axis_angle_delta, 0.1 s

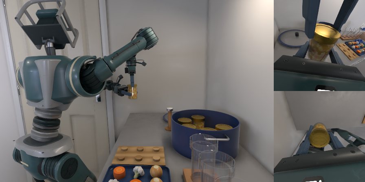R 452 -182 261, 0 0 -100, -83 -56 0, 64. L 451 -184 199, -4 -97 -24, -100 4 1, 65. Base. Camera -437 -750 392, 85 51 -17, 51 -86 -4

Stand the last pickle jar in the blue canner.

right position: 0.0 0.1 0.0; rotation: 0.24 -0.21 -0.95 0.8; gripper: 5.6
left position: 0.1 0.0 0.1; rotation: -0.07 -0.06 1.00 1.0; gripper: 5.6
base: 0.0 0.0 0.1
